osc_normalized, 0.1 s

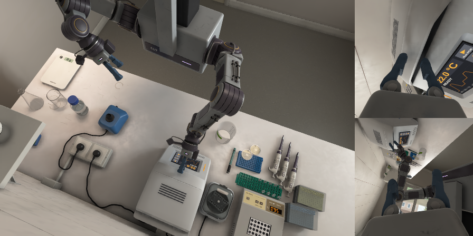R 313 -78 1428, -1 61 -79, -73 -55 -41, 72. L 459 244 1112, 86 8 -50, -50 -5 -87, 28. Base. Camera 624 306 2079, -35 -18 -92, -46 89 0

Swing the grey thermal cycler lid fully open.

[0.000, 0.000, 0.000, 0.000, 0.000, 0.000, -1.00, 0.019, 0.001, 0.004, 0.000, 0.000, 0.000, 0.23, 0.000, 0.000, 0.000]
